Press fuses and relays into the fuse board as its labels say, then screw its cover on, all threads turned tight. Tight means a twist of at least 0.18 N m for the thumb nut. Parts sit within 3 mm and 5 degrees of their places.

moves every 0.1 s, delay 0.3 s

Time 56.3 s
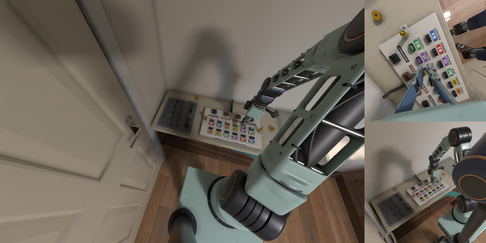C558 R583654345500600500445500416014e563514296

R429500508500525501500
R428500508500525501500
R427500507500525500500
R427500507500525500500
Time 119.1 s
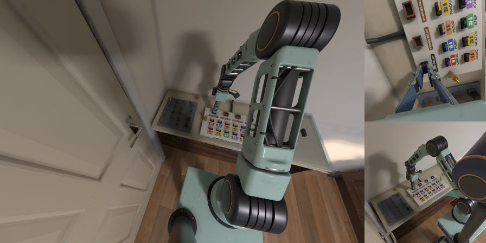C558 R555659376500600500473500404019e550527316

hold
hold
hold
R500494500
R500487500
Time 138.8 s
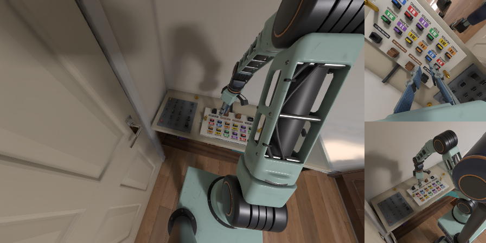C558 R554647359501600501418501443026e539512301

R434501489500535500500
R438504489500532501500
R453512491500524501500
R467518494499517501500
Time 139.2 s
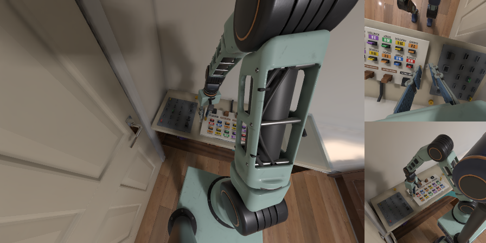C558 R525647354501600501400501493026e522511296

R484519498500510501500e484511508
R494515499
R499508499
hold
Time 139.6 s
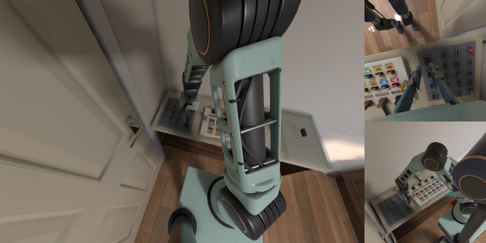C558 R507652351500600500403500526026e512515297

hold
hold
hold
R501507500
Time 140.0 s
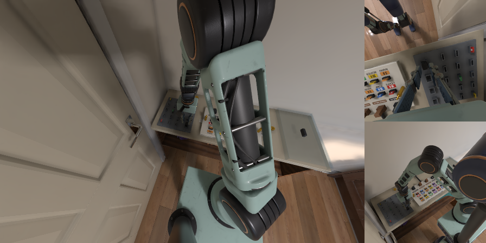C558 R506656351500600501404500527026e511516298

R502514500
R502516500
R501513500
R500507500
R500503500
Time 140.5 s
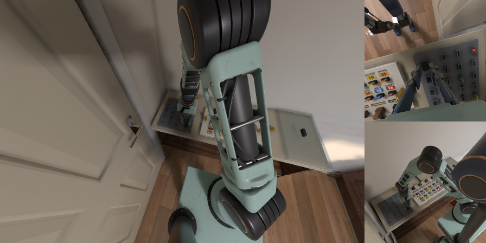C558 R507659351500600500404500527026e511518301

hold
R500500500499500500474
hold
R500500500
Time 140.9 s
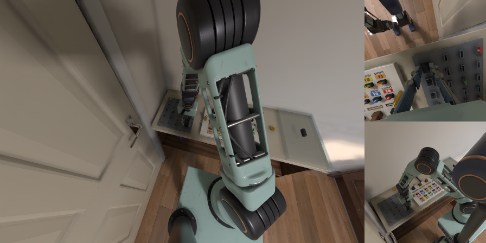C558 R507662351500600501404500527026e510519302

hold
hold
hold
hold
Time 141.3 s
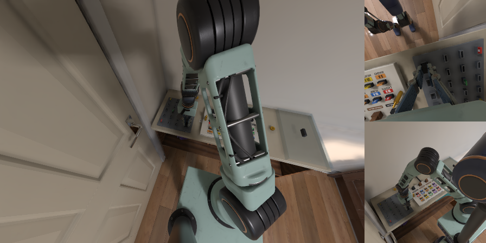C558 R507662351500600500404500527015e510520302

hold
hold
hold
R500493500
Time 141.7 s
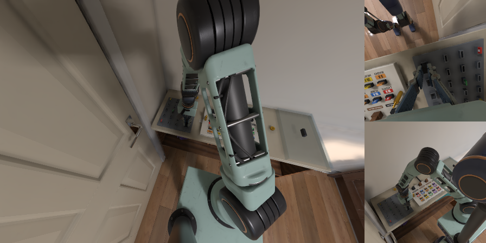C558 R507662351500600500404500527014e510520302

R501484500
R507470501500497500500
R517461502500493499500
R533462503500487500500
R546469504500480500500
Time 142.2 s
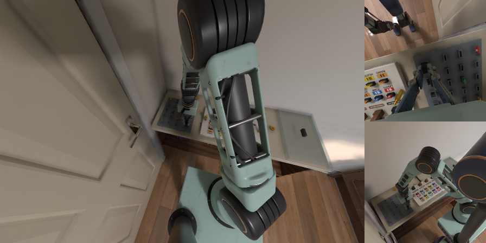C558 R507657350500600500404500526014e512516298

R558482506500475500500
R564493507500473499500
R566499507499472499500
R567500507500472499500
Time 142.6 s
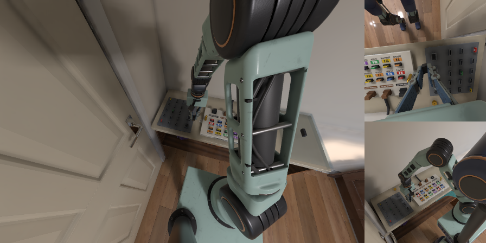C558 R523642352499600501400499503014e525509292

R568500507500471500500e531505510
R568500506500471500500
R565500506500471499500
R567500507501471499500
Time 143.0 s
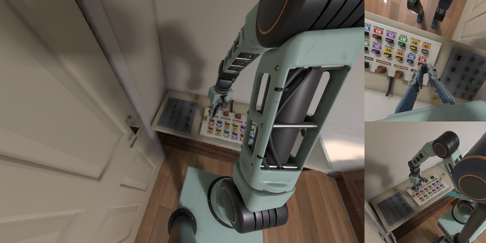C558 R552642355500600500407500462014e540510296

R566500506501472500500
R566501506501472500500
R564504506500472499500
R559508506500474499500
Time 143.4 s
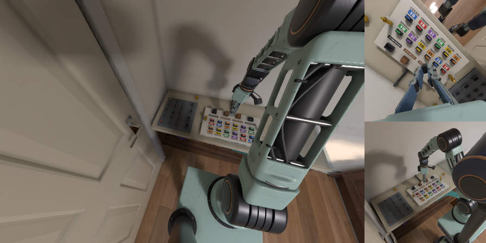C558 R580642357499600500431499427014e555514300

R544518504501480499500
R530525502501487499500
R515524502501493499500
R504518502
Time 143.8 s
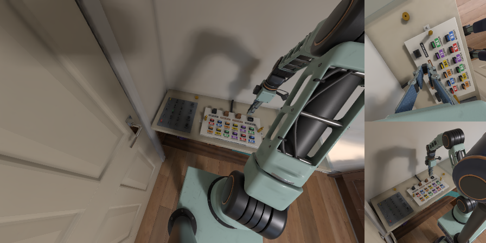C558 R606644360499600499465499406014e571522303

R500509500
hold
hold
hold
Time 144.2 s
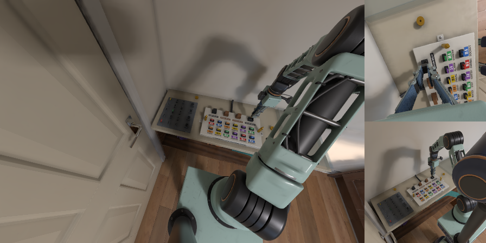C558 R612653361500600500474500404014e576526306

hold
R499502500
R499504500
R500507500e499504505
R500508500
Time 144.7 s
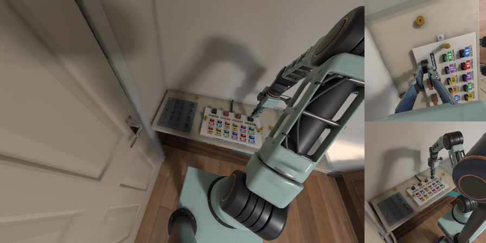C558 R612654360500600500473500404014e576526306

R500508500500501500500
R500509499
R500514499
R500520499
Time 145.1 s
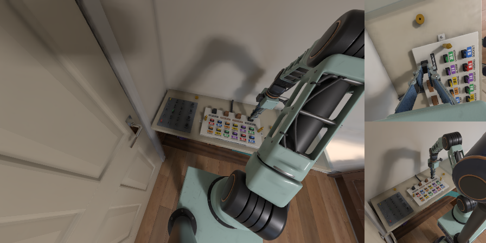C558 R612656361500600500473500404014e575528307

R500519499
R500520500
R500520500
R500515499
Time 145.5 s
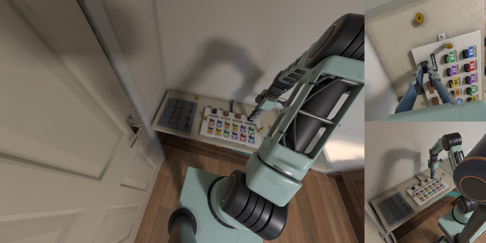C558 R613658362501600501473501404014e577529309

R500508499
R500501499
R500499499
R500498499
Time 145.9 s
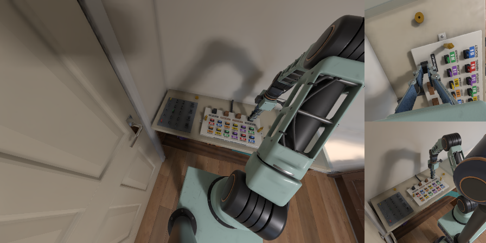C558 R613659361501600500473501404014e576529309

hold
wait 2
R500499499500500501512
hold
R500500500
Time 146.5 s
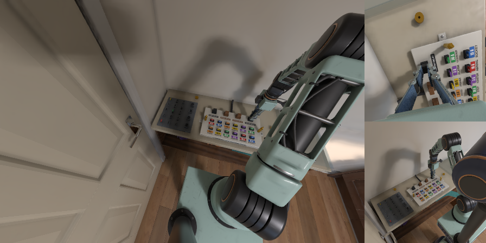C558 R612659360501600500473500404014e576529308

hold
hold
hold
hold
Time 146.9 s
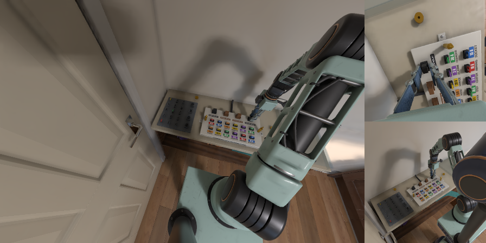C558 R612659360500600500473500404026e577529308

hold
R500493500
R500484500
R502477499500501500500
R506475497499504500500
R518482493499512500500
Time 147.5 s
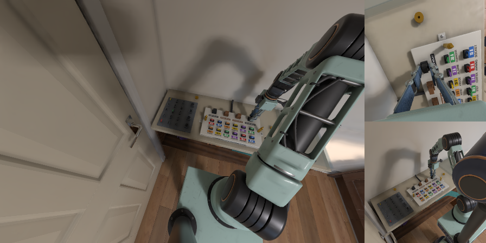C558 R612657360500600500473500404026e576527307

R532491487500520500504
R548497481500530500500
R559499476500539500500
R565501474500542500500e522518502
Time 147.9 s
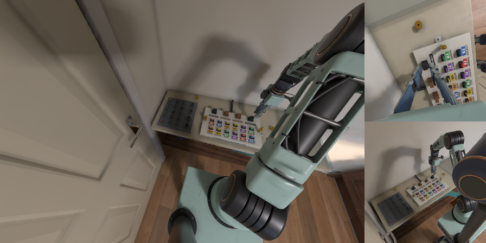C558 R618648358500600500461500408026e577525304

R565501474500542500500
R567501474500543500500
R565500474500542499500
R562501474500541499500
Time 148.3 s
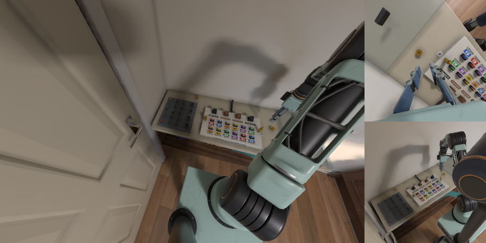C558 R643648348500600500417500444030e586532304

R557501477500538499500
R546506481500530499500
R531510488500520499500
R516510495500511499500
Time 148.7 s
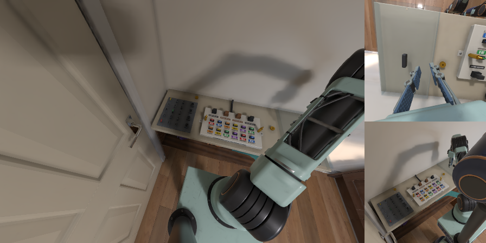C558 R671648337499600500400499504030e600546302

R506509498
R501505500
hold
hold
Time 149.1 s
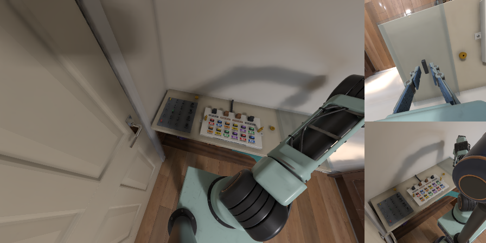C558 R682651332499600500405500530030e606554300

R500500500500500500500
hold
hold
hold
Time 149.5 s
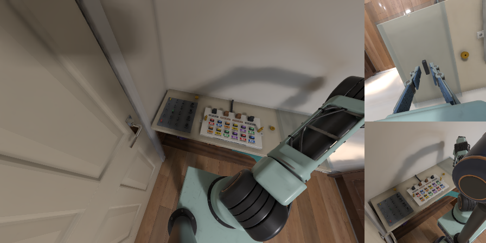C558 R682652332500600500405500530030e606554301

R501502504500498500500
R501505507500496500500
R501510505500497500500
R500512502
R500514500
R500513500
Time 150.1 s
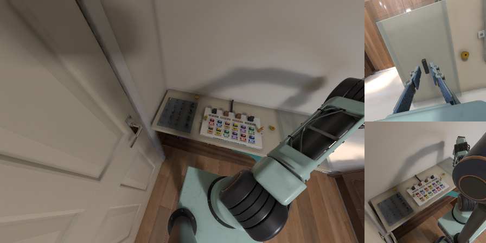C558 R683654334500600500404500527030e607557301

R500509500
R500504500
hold
R500501500500500500470
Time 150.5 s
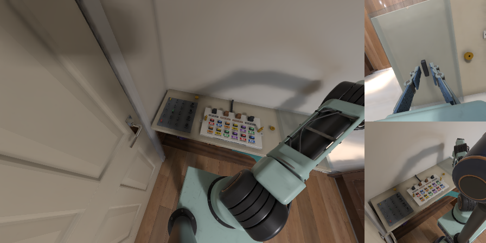C558 R683659334500600500404500526030e608559301

hold
R500500500
hold
hold
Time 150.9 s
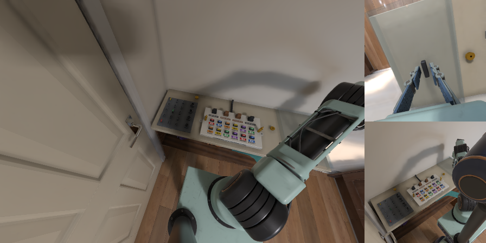C558 R683660334500600500404500526024e608560301

hold
hold
hold
hold
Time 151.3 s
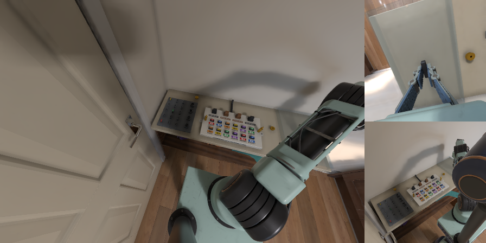C558 R683660334500600500403500526013e608560301

hold
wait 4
R500491500
R500482500
R499468499
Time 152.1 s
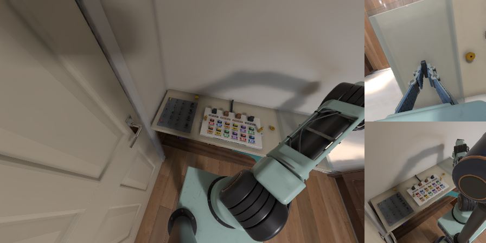C558 R683660334500600500403500526013e608560301

R495457499500502500500
R482454499500507500500
R469462499500512500500e469457505
R454476501500518500500
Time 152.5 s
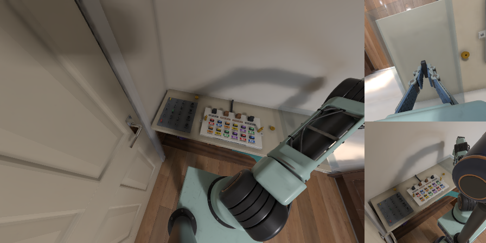C558 R682648334500600500404500528013e605553300

R444488503499523500500
R438495504499526501500
R438497506499526501500
R439499508499525501500
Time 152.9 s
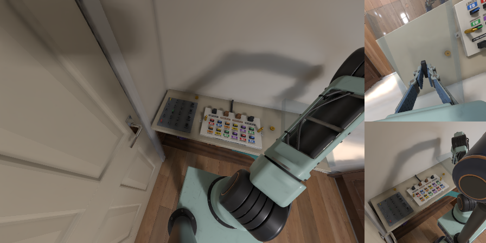C558 R664638334501600501415501552013e589534303

R439499510499525501500
R438498510500526501500
R440498510500525501500e458486501
R439498512500525501500
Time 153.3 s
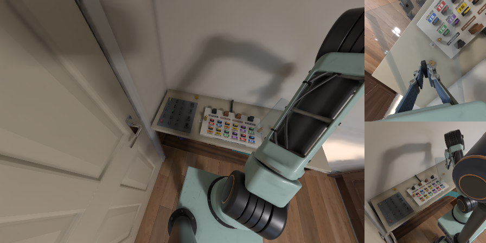C558 R637637337501600500442501581013e569522304

R439499514500525501500
R440499513500525501500
R440499513500526501500
R443498513500525501500
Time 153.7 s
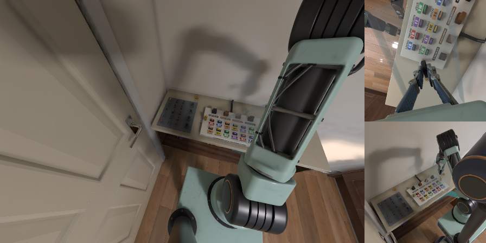C558 R611637342501600501477500597013e551516304

R447498512500523501500
R458500509500518501500
R471502506500512500500
R485503503500506501500
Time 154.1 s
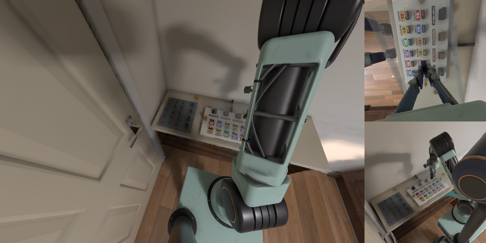C558 R586637348500600500516500599013e535513301

R495502502e495503504
Re497503504
hold
R500499499500500499500
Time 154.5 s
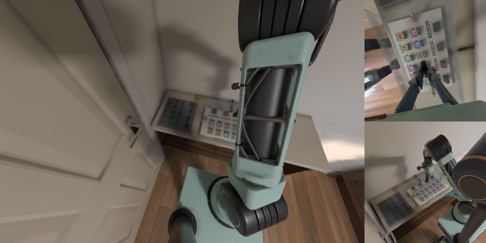C558 R578639350500600500527500596013e530514302

hold
hold
R500498500
hold
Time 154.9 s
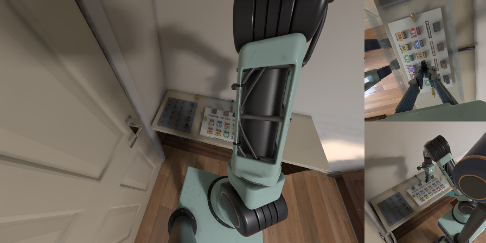C558 R578639350500600500527500596013e529514302

hold
R500504500500501500500
R500510500
R500517500500501500500
R500521500
R500517500
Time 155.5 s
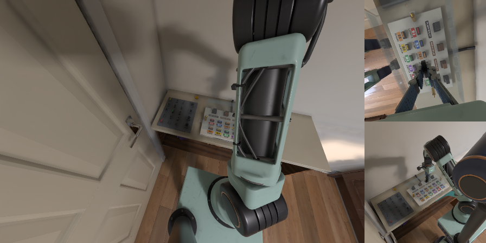C558 R578640350500600500527500596013e529515303

R500511499
R500508499
R500508499
R499507500
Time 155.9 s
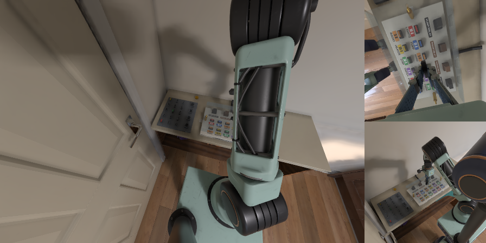C558 R578648350500600500528500596013e531518307

R500503500
R500501500
R500501500
hold
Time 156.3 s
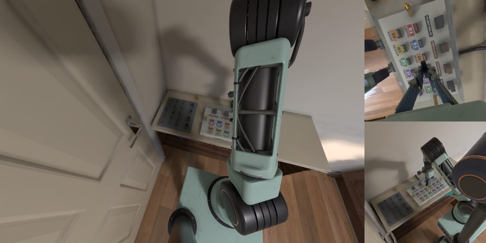C558 R578652350501600500528500596013e531520309

R500499500
hold
hold
R500500500500500500517
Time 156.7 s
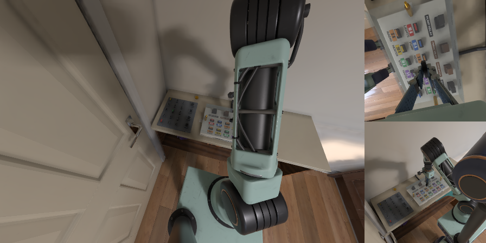C558 R578652350500600500528500596013e532520310

hold
hold
hold
hold
hold
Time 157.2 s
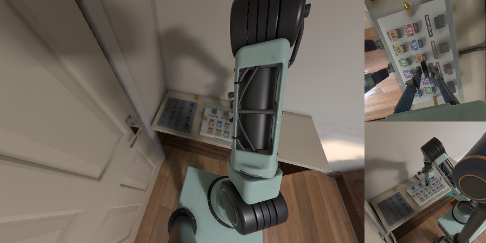C558 R578652350500600500528500596030e532520310

hold
hold
R500501500
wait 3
R500494500
R500488500
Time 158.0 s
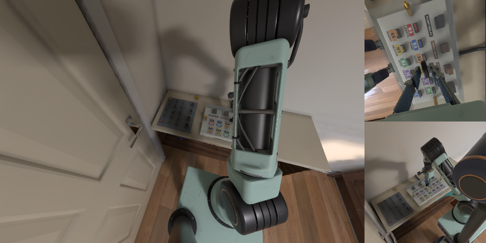C558 R578653350500600500528500596030e532520310

R500482500
R502480500500498500500
R508486500500491500500
R517494499499482500510
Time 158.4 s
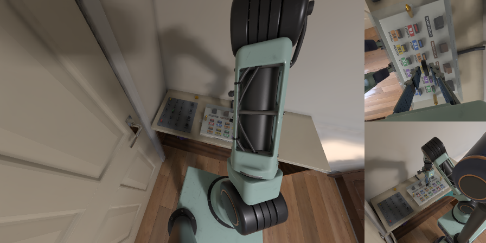C558 R578648350500600500528500596030e531518307

R529499498499469500500
R538500497500459500500
R545500496500453501500
R547500497500450501500
